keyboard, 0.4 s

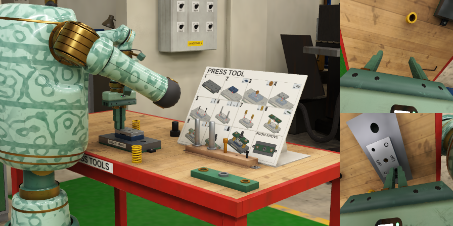R -175 370 1796, -1 100 -1, -80 -1 -60, 9. L -180 280 2082, 0 100 0, -73 0 -69, 72. Base. Camera 439, 0 18 98, 100 0 0

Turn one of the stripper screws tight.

R> k1 e52 x9
